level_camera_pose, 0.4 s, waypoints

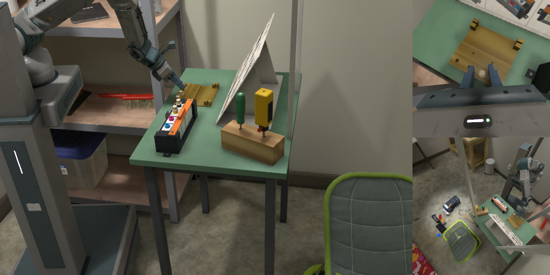R -148 799 1612, 57 80 19, 33 0 -95, 29. Base. Camera 856, -3 54 84, 100 6 0
R463700653557580519533500405029 B500500500

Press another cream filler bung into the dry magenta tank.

R463701653557580520533500405029
